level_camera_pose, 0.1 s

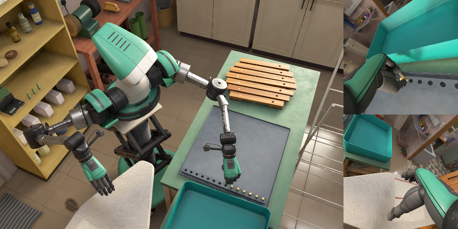R -356 1178 626, 0 100 0, 66 0 -75, 96, tips 15 -12 123, 21 106 124, 4 106 125, -12 107 122, -28 104 102. L 182 1378 713, 0 100 -1, -12 1 99, 1, tips 15 -35 124, 16 -59 126, 7 -44 71, -10 -40 63, -21 -40 57. Base. Camera 1449, -5 77 63, 100 6 0
R411795406500600500566500425096t500500500i500500500m500500500r500500500l500500500 L546844428500600499488501599001t500500500i500500500m500500500r500500500l500500500 B500500500

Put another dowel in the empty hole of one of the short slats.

L546841428500600499488501599000t500498500i500503499m500500501
